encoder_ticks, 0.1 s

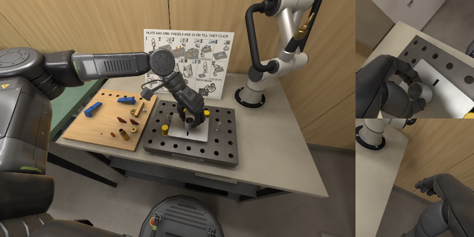R joints 65 114 -33 130 95 -70 37, 349 -422 241, 0 0 -100, 99 -17 0, 96, tips 15 -12 123, 21 106 124, 4 106 125, -13 107 122, -28 104 102. L joints 108 37 -99 102 124 -59 -52, 431 44 106, 0 1 -100, 30 95 1, 25, tips 16 -27 124, 24 -67 126, 7 -67 126, -10 -43 56, -22 -42 51. Torso joints 182. Base. Head 12 44. Camera 153 16 495, 58 15 -80, 20 -98 -4
2786,3342,1676,3524,3127,1257,2470,96,15,-12,123,21,106,124,4,106,125,-13,107,122,-28,104,102,3277,2466,916,3213,3458,1379,1457,25,16,-27,124,24,-67,126,7,-67,126,-10,-43,56,-22,-42,51,182,0,0,2048,2184,2548

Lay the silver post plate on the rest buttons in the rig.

2786,3342,1675,3524,3127,1258,2469,96,15,-12,123,21,106,124,4,106,125,-13,107,122,-28,104,102,3275,2465,917,3211,3458,1378,1456,10,18,-45,119,23,-58,124,6,-58,123,-11,-43,56,-22,-42,51,182,0,0,2048,2184,2548
